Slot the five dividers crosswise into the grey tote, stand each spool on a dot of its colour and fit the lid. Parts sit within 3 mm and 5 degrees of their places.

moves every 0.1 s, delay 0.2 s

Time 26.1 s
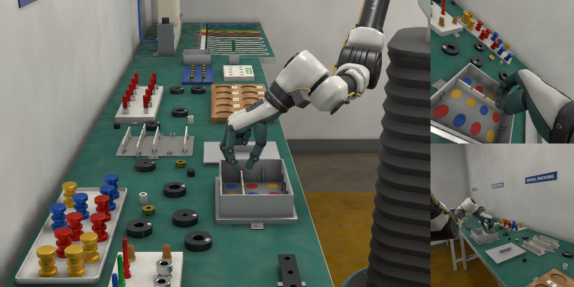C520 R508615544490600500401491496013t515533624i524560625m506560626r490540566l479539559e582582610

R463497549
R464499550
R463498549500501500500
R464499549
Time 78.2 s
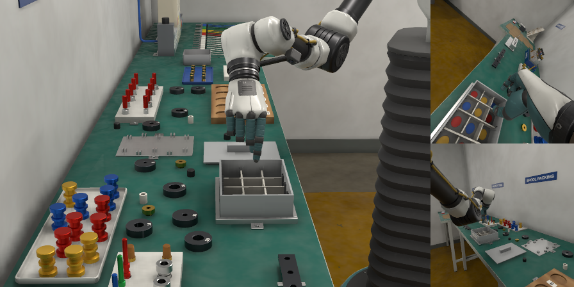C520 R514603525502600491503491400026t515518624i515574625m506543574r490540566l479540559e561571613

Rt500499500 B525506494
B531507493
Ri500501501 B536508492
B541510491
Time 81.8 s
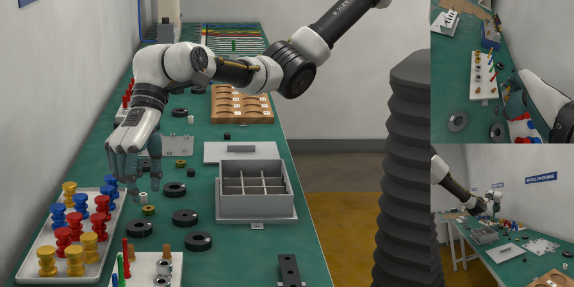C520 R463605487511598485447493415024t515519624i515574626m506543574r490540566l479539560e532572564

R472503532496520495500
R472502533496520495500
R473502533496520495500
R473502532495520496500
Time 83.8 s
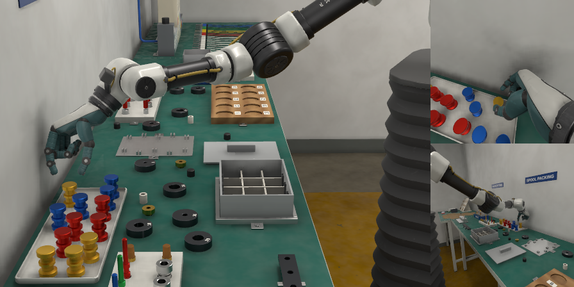C520 R421615533497587450400498502024t515519624i515574626m506543574r490540566l479539560e524565583

hold
hold
R503497500
hold
R503497500
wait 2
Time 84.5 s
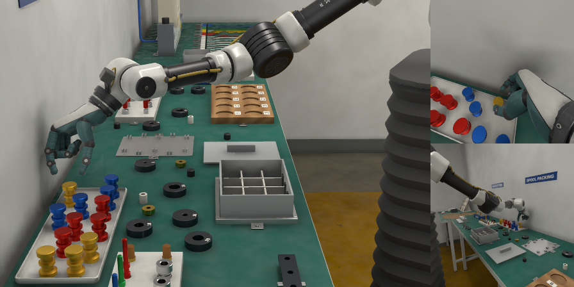C520 R421615533497587450400498502024t515519624i515574626m506543574r490540566l479539560e524566583

R503505500
R503513501
R503519501499500500500
R502517501
R503511500
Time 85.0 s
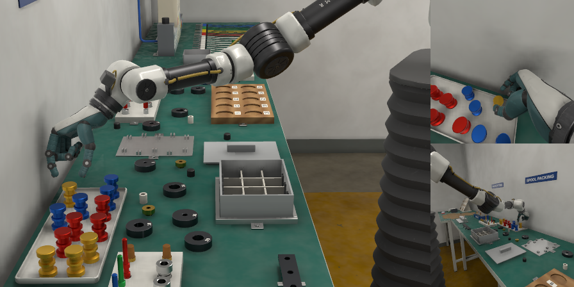C520 R421617534497587450400498502024t515519624i515574626m506543574r490540566l479539560e524566582

hold
hold
hold
hold
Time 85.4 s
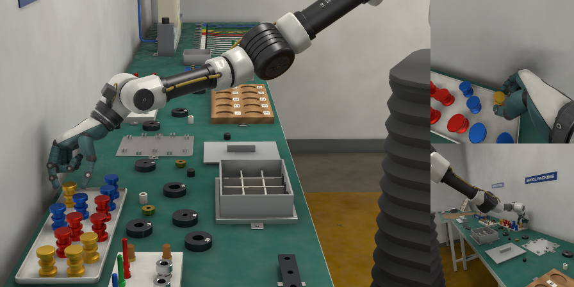C520 R421623533497586450400498502024t515519624i515574626m506543574r490540566l479539560e524565579

Rt500505500i500494499
hold
Ri500494500
Rt500503500
Rt500503500i500496500
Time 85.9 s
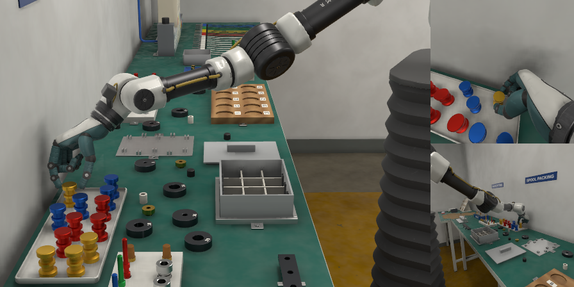C520 R421623534497586450400498502018t515523624i516569625m506543574r490540566l479539560e524565579

Rt500503500i500495500
Rt500501500i500497499
Rt500505499i500494498m500500499r500500498l500501498
Rt501510498i501490497m500500497r500500497l501500497
Rt501512497i501490497l501500497
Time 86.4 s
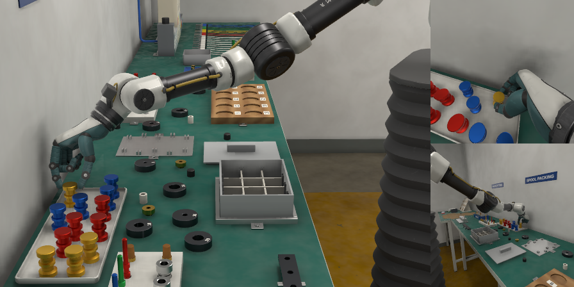C520 R421623534497586450400498502015t515525624i515566626m506543574r490540566l479539560e524565579

R502496501t501512497i502489497m500500497r500500497l501500497
R502488501m500500497r500500497
R503477501500499500500m500500497l500500498
R509466503500495501500m500500497r500500497l500500498
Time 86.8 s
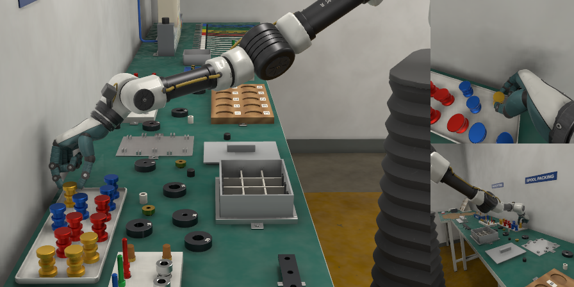C520 R421623534497586450400498502014t515526624i515565625m506544571r490540563l479539557e524565579

R517461504499490500500
R525465506499484500500m500500497r500500497l500501498
R530473506499480500500
R533484506499478500500m500500497r499501498l500501498
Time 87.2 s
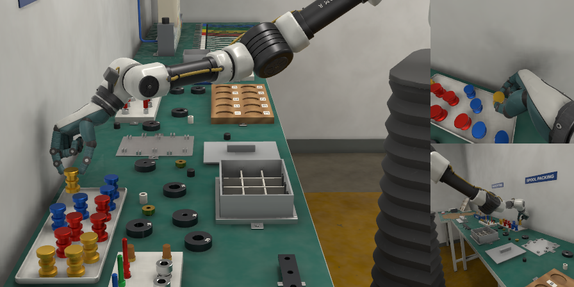C520 R423613534499586450400497497014t515526624i516565625m506544568r491540560l479539554e524566589

R533489505499477499500
R533493505499477499500
R533494505499477499500m500501498r500501499l500501499
R533496506498477499500
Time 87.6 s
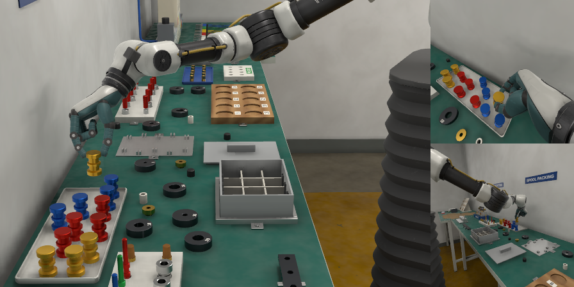C520 R435606536513586450404497471014t515526624i516565625m506544564r490541557l479540552e524560606

R533496506498478499500
R533496506499478500500r500502499
R533495506499478500500
R532495506499477499500
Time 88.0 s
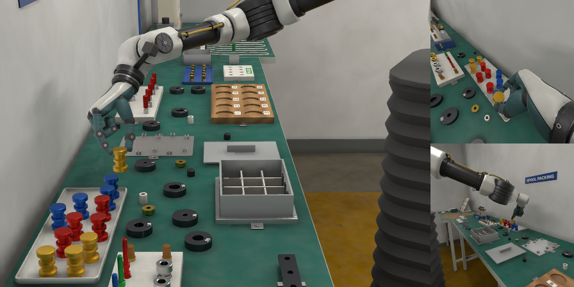C520 R447606538527585455417498445014t515526624i516565625m506545563r490542557l478541551e522551616

R532495505499477499500
R532496505499478499500
R533496505499478499500
R533496505499478499500
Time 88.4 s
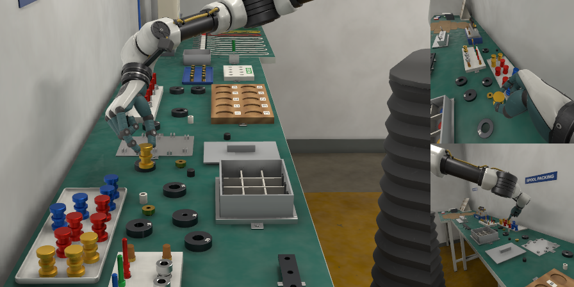C520 R459605541540585464436498423014t515526624i516565625m506545562r490543556l478541551e521545619

R534496505500477499500
R533496505500478499500
R533496505500478499500
R534497504500478499500
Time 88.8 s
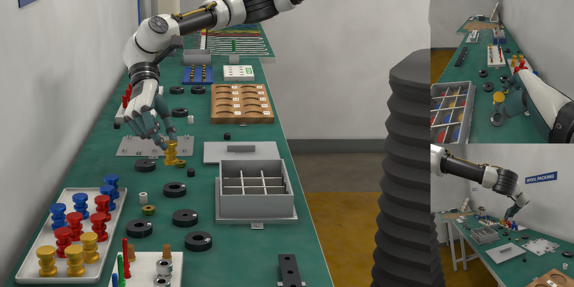C520 R472604543549584476460497408014t515526624i516565625m506545562r490543556l478541551e521543619

R534497504500478499500
R534497504500478499500
R534496504500478499500
R534496504500478499500
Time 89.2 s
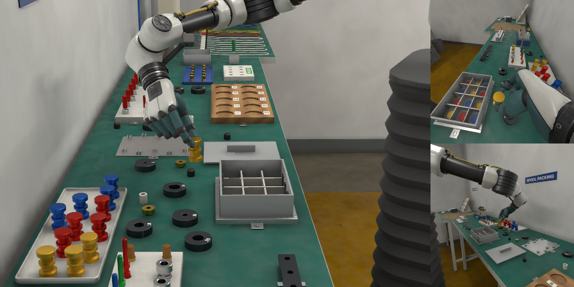C520 R484604545554583491487498401014t515526624i516565625m506545562r490543556l478541551e521544619

R534496505500478499500
R534497505500478498500
R534497504501478499500
R534497504501478499500
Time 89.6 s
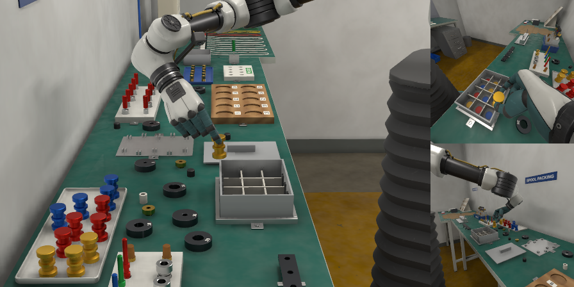C520 R496603547556583507516497401014t515526624i516565625m506545562r490543556l478541551e521546619

R534496504501478499500
R535497504500478499500
R534497504500478499500
R533497504501480499500
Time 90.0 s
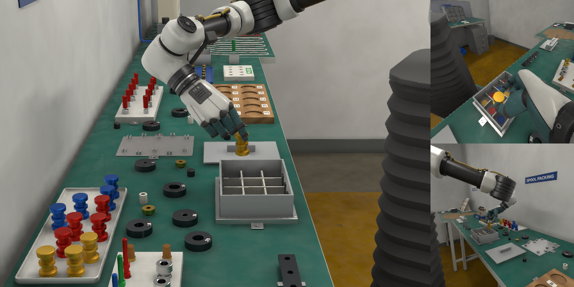C520 R509603550552582523543498410014t515526624i516565625m506545562r490543556l478541551e522550617

R530498504501482499500
R522503503501487499500
R514508501500491500500
R507509500500496500500
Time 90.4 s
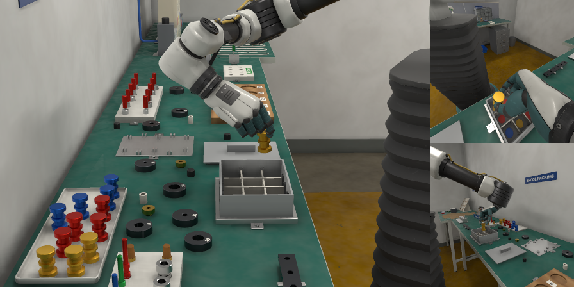C520 R520602552545581537566498425014t515526624i516565625m506545562r490543556l478541551e524556616

R503507500
R501503500
hold
hold
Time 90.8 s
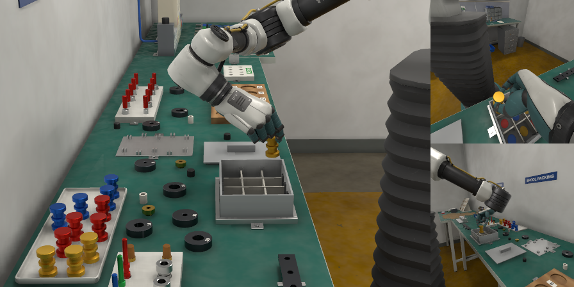C520 R524605552542581540571498430014t515526624i516565625m506545562r490543556l478541551e527561614

hold
hold
hold
R500499499
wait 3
